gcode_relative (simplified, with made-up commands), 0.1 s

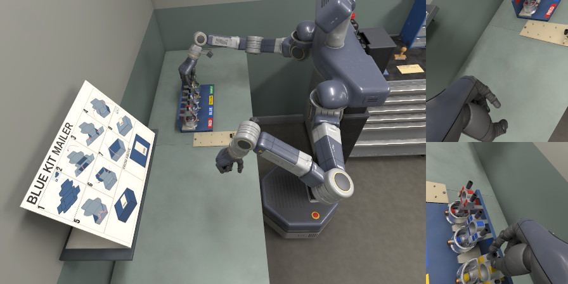R 648 -255 158, 3 2 -100, 70 71 3, 0, tips 9 37 125, 22 57 126, 7 44 74, -10 41 66, -22 40 60. L 419 372 241, -24 11 -96, -88 40 26, 12, tips 15 -27 124, 15 -65 125, 7 -43 74, -10 -40 66, -22 -39 60. Base. Camera 408 928 1074, 9 -64 -77, -100 -3 -9

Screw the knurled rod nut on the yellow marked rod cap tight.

T1 G91 G1 X0.0 Y0.0 Z0.0 A0.0 B0.0 C0.0 S0.1
T1 M100 (thumb) 1.6 -0.5 -0.2
T1 M100 (index) -1.5 -0.7 0.0
T2 G91 G1 X0.0 Y0.0 Z0.0 A0.0 B0.0 C0.0 S11.7
